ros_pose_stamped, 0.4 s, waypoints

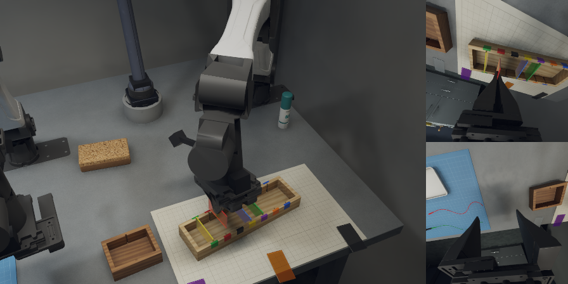R 397 -293 114, -1 5 -100, -5 100 5, 75. L 422 23 68, 24 0 -97, -16 99 -4, 1. Camera 871 -176 656, -69 30 -66, 39 92 0
right_pose: {position: {x: 0.3971, y: -0.2931, z: 0.1143}, orientation: {x: 0.024, y: -0.999, z: -0.024, w: 0.003}}
right_gripper: {position: 0.0750}
left_pose: {position: {x: 0.4222, y: 0.0235, z: 0.0682}, orientation: {x: -0.083, y: 0.989, z: -0.011, w: 0.122}}
left_gripper: {position: 0.0010}

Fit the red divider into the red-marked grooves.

right_pose: {position: {x: 0.3971, y: -0.2930, z: 0.1143}, orientation: {x: 0.024, y: -0.999, z: -0.024, w: 0.003}}
left_pose: {position: {x: 0.4230, y: 0.0236, z: 0.0650}, orientation: {x: -0.081, y: 0.989, z: -0.009, w: 0.123}}
left_gripper: {position: 0.0000}
